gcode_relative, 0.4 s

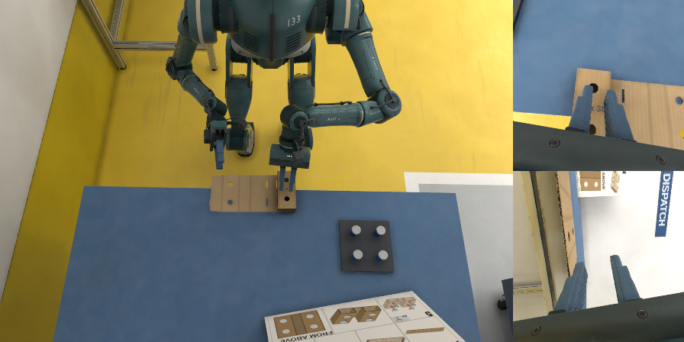R 477 -157 41, 99 13 10, -12 19 97, 31. L 568 46 80, 67 -7 -74, -10 -99 -1, 16. Base. Camera 956 -18 1162, -37 -2 -93, -2 100 -2

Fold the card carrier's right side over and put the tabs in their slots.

T1 G91 G1 X-3.5 Y-5.3 Z-3.8 A8.6 B5.7 C-2.9 S30.6
T2 G91 G1 X0.5 Y-0.7 Z-1.3 A0.0 B0.7 C0.1 S16.1
